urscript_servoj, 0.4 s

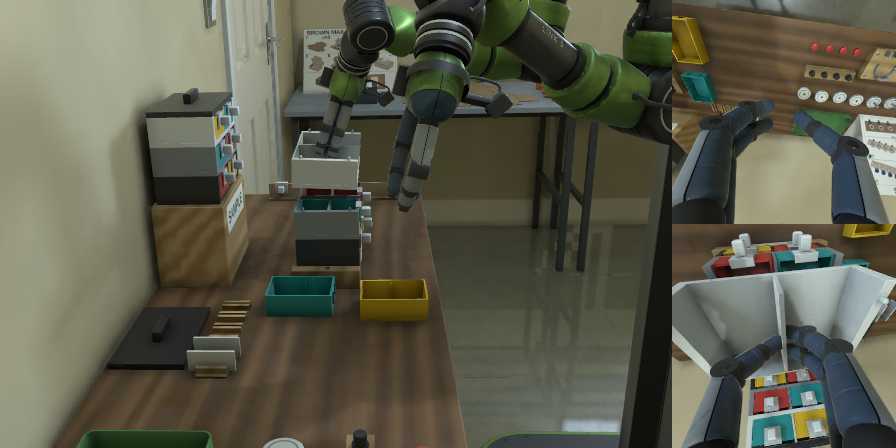R joints -30 9 100 -41 -107 -68, 534 -52 223, 33 11 -94, -4 99 10, 0, tips 0 -8 144, 12 6 146, -12 6 146. L joints 26 -5 130 -30 -93 -120, 412 424 296, 25 0 -97, -2 100 -1, 21, tips 0 20 145, 12 -19 147, -12 -19 147. Torso joints 746. Base. Camera 440 1188 542, 6 -94 -35, -100 -6 -3
servoj([-0.5179, 0.1602, 1.7445, -0.7072, -1.8631, -1.1858]) # right
rq_move(255) # right
set_thumb([0.000, -0.008, 0.144]) # right
set_index([0.012, 0.006, 0.146]) # right
set_middle([-0.012, 0.006, 0.146]) # right
servoj([0.4473, -0.0955, 2.2661, -0.5240, -1.6299, -2.0864]) # left
rq_move(212) # left
set_thumb([0.000, 0.020, 0.145]) # left
set_index([0.012, -0.019, 0.147]) # left
set_middle([-0.012, -0.019, 0.147]) # left
set_torso([0.746])
set_base([0.000, 0.000, 0.0000])

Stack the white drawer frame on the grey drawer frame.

servoj([-0.5205, 0.1596, 1.7358, -0.6959, -1.8614, -1.1781]) # right
set_thumb([0.000, 0.019, 0.126]) # right
set_index([0.012, -0.019, 0.131]) # right
set_middle([-0.012, -0.016, 0.133]) # right
servoj([0.4475, -0.0960, 2.2669, -0.5235, -1.6300, -2.0865]) # left
rq_move(211) # left
set_index([0.012, -0.018, 0.146]) # left
set_base([0.000, 0.000, -0.0001])
